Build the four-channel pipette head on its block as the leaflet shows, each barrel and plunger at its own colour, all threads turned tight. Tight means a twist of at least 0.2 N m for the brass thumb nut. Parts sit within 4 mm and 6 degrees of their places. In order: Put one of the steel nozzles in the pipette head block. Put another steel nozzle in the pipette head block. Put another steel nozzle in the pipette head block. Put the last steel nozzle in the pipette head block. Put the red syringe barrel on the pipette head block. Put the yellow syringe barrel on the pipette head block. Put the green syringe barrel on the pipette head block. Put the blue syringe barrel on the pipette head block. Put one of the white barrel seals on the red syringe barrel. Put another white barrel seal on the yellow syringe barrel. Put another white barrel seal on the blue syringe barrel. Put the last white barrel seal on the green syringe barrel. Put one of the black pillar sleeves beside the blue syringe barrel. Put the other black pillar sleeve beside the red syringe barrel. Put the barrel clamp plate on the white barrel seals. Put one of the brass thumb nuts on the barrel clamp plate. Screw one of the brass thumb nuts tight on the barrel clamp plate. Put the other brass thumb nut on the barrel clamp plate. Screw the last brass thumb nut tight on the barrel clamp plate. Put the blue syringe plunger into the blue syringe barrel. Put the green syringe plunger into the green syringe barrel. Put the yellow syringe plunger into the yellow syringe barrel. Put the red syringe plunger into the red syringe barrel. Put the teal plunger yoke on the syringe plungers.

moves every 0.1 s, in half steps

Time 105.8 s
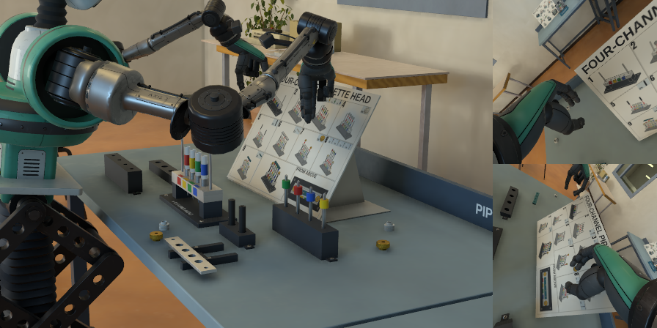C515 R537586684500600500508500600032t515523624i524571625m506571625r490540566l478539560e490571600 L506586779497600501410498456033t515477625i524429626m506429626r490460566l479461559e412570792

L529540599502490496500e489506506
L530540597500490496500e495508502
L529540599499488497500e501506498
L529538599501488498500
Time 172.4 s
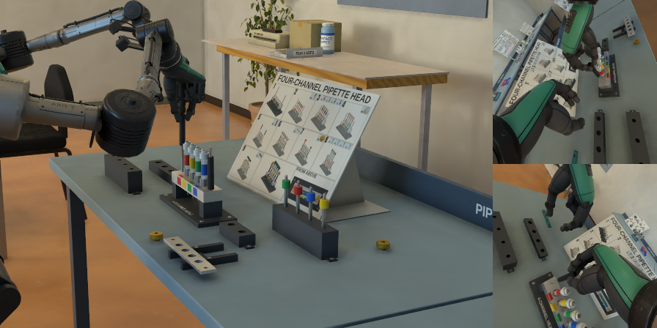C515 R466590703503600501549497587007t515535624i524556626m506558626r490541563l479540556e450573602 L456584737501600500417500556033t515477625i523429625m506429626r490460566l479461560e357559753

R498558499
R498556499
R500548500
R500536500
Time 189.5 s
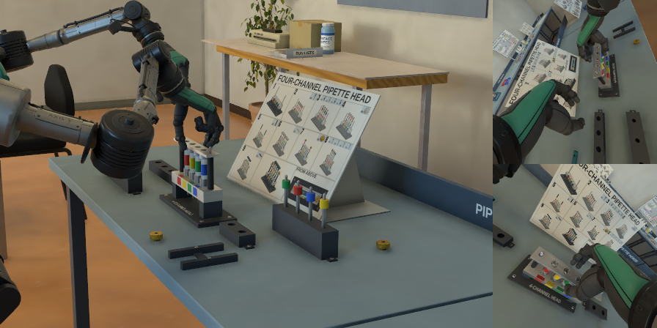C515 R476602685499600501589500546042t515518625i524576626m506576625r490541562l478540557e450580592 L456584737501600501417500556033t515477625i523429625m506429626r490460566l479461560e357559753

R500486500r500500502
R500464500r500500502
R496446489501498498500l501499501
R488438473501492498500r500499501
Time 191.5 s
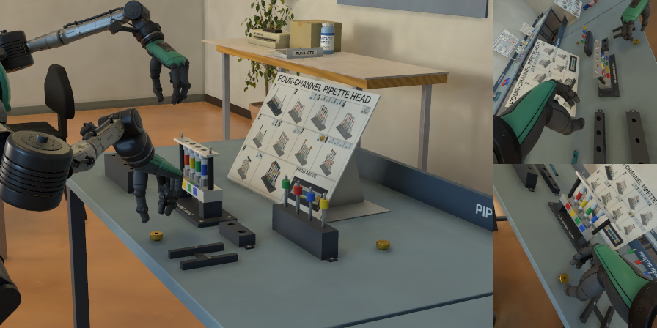C515 R458625635500600500556500583042t515518625i524576626m506576625r490540566l478539560e428576531 L456584737501600501417500556033t515477625i523429625m506429626r490460566l479461560e357559753

R500498500
hold
hold
R501516498
R503532499
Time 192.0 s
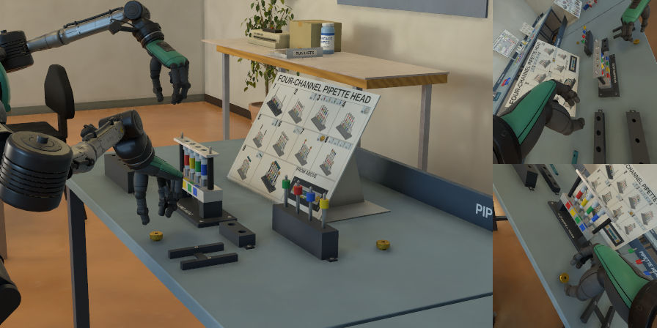C515 R458627634500600500556500583042t515518625i524576626m506576625r490540566l478539560e428576531 L456584737501600501417500556033t515477625i523429625m506429626r490460566l479461560e357559753

R502542501
R502538501
R500530500
R500520500
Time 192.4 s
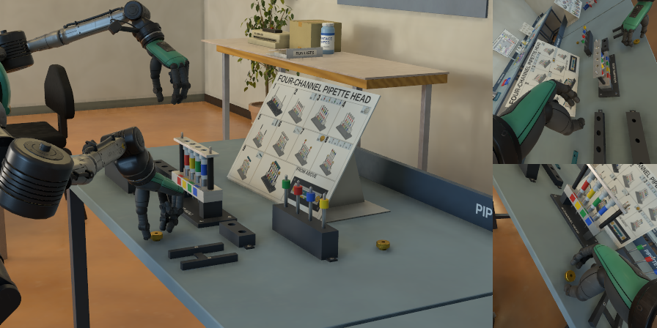C515 R459634635500600500556500583042t515518625i524576626m506576625r490540566l478539560e428579531 L456584737501600501417500556033t515477625i523429625m506429626r490460566l479461560e357559753

hold
hold
hold
R498500499t500506500i500494500m500495500
R496500498
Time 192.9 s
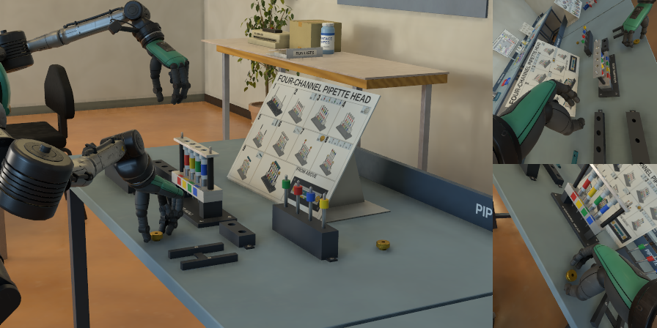C515 R458635634500600500556500583037t515521625i524572626m506573625r490540566l478539560e427579531 L456584737501600501417500556033t515477625i523429625m506429626r490460566l479461560e357559753

Rt500505500i500494500m500495500
Rt500505500i500493500m500495500
Rt500504500i500493500m500495500
Rt500505500i500493500m500495500
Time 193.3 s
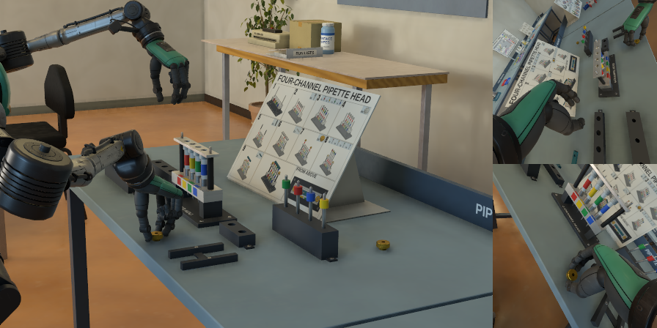C515 R458635634500600500556500583024t515526625i524564626m506567625r490540566l478539560e427579531 L456584737501600501417500556033t515477625i523429625m506429626r490460566l479461560e357559753

Rt500505500i500493500m500495500
Rt500505500m500495500
Rt500500499i500499499m500495500
Rt501505498i499495498m500499499
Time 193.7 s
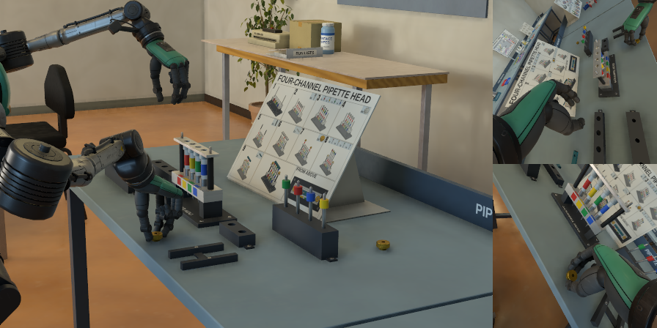C515 R458635634500600500556500583020t515526625i524561626m506562626r490540566l478539560e427579531 L456584737501600501417500556033t515477625i523429625m506429626r490460566l479461560e357559753

Rt501508498r500501498l501501498
Rr500500497
Rt500507499r500500497l501500497
Rm500498499r500500497l500500498
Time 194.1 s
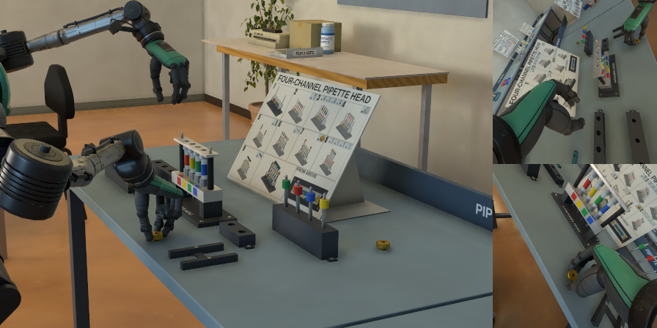C515 R458635634500600500556500583019t515528625i524561626m506564625r490540563l479539557e427579531 L456584737501600501417500556033t515477625i523429625m506429626r490460566l479461560e357559753

hold
hold
R500484500t502506499m500498500r500501499l500501499
R498466499e505480498
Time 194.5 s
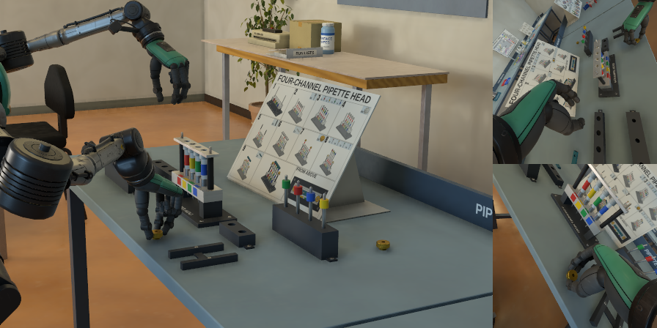C515 R458633634500600500556500583019t515528625i524561626m506564625r490541561l478540555e427579531 L456584737500600501417500556033t515477625i523429625m506429626r490460566l479461560e357559753

R498452499
R498446499
R500448500
R500454500
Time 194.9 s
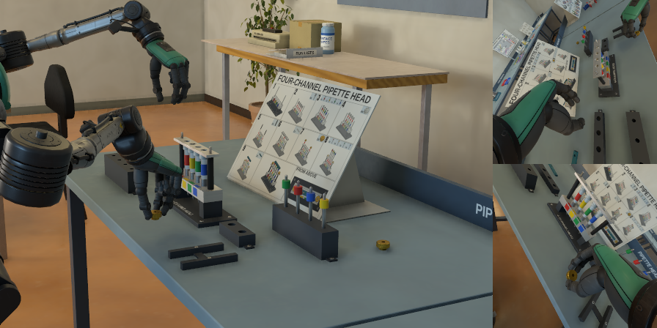C515 R458623634500600500556500583019t515528625i524561626m506563625r490541561l478540555e428574530 L456584737501600501417500556033t515477625i523429625m506429626r490460566l479461560e357559753

R500472500
R500490500
hold
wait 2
B501500500
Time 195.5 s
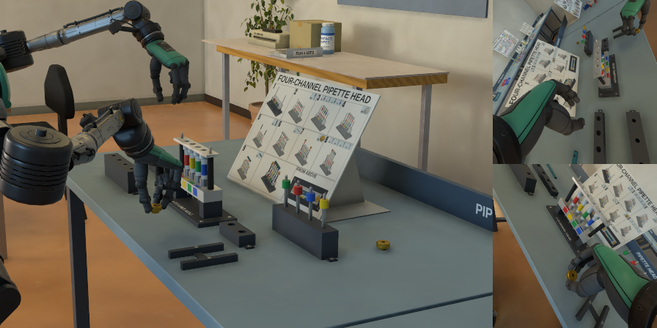C515 R458621634500600500556500583019t515528625i524561626m506563625r490541561l478540555e429574530 L456584737501600501417500556033t515477625i523429625m506429626r490460566l479461560e357559753

B505499501
B513497502
B522494503
B529492504
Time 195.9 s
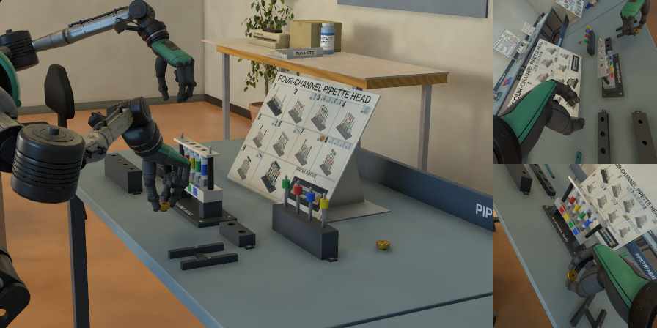C515 R464620636501600500556500583019t515528625i524561626m506563625r490541561l478540555e434574532 L460583739501600501417500556033t515477625i523429625m506429626r490460566l479461560e362559754

B533491505
B534491506
B532491505
R497496501500498500500 B527493504
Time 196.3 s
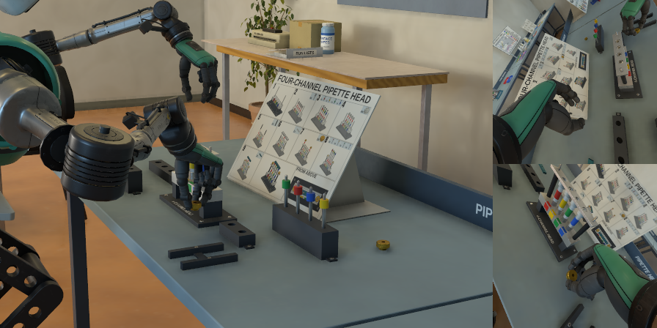C515 R479621641500600500554500584019t515528625i524561626m506563625r490541561l478540555e450574535 L474584743500600500416500554033t515477625i523429625m506429626r490460566l479461560e374559757

B520495503
B511497502
R494498499
hold
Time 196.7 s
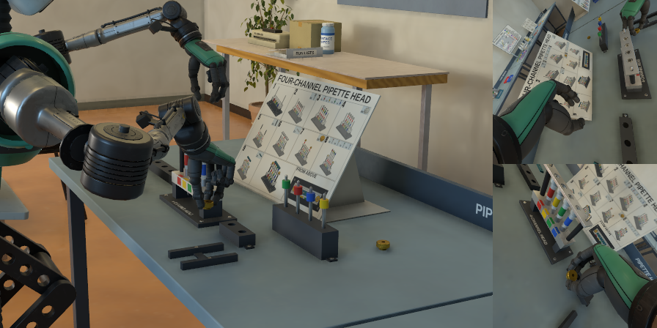C515 R483621642500600500553500585019t515528625i524561626m506563625r490541561l478540555e456574537 L478584745500600500416500554033t515477625i523429625m506429626r490460566l479461560e379559758

hold
hold
hold
R502480501 L479502492
